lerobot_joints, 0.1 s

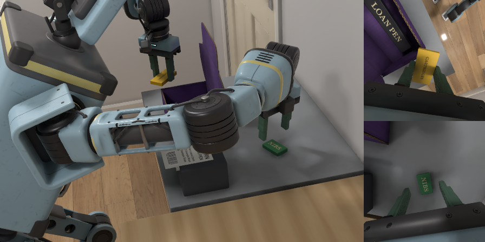R joints 137 40 -100 84 -73 86 -63, 590 -224 60, -5 14 -99, 96 27 -1, 65. L joints 146 36 -93 122 -72 90 -57, 411 123 109, 1 1 -100, -62 79 0, 41. Torso joints 277. Base. Camera 50 -1361 854, 22 83 -51, 94 -32 -11
{"right_j1.pos": 137.4, "right_j2.pos": 39.6, "right_j3.pos": -100.1, "right_j4.pos": 83.6, "right_j5.pos": -72.8, "right_j6.pos": 85.5, "right_j7.pos": -62.9, "right_grip.pos": 59, "left_j1.pos": 145.6, "left_j2.pos": 36.1, "left_j3.pos": -93.1, "left_j4.pos": 121.7, "left_j5.pos": -71.6, "left_j6.pos": 89.7, "left_j7.pos": -56.8, "left_grip.pos": 37, "t1.pos": 277.4, "forward.pos": 0.0, "left.pos": 0.0, "turn_left.pos": 0.0}

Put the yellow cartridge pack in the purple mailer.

{"right_j1.pos": 137.3, "right_j2.pos": 39.6, "right_j3.pos": -100.1, "right_j4.pos": 83.6, "right_j5.pos": -72.8, "right_j6.pos": 85.5, "right_j7.pos": -62.9, "right_grip.pos": 59, "left_j1.pos": 147.5, "left_j2.pos": 27.0, "left_j3.pos": -94.6, "left_j4.pos": 115.0, "left_j5.pos": -69.7, "left_j6.pos": 87.2, "left_j7.pos": -34.7, "left_grip.pos": 35, "t1.pos": 278.1, "forward.pos": -0.2, "left.pos": -0.1, "turn_left.pos": 0.0}
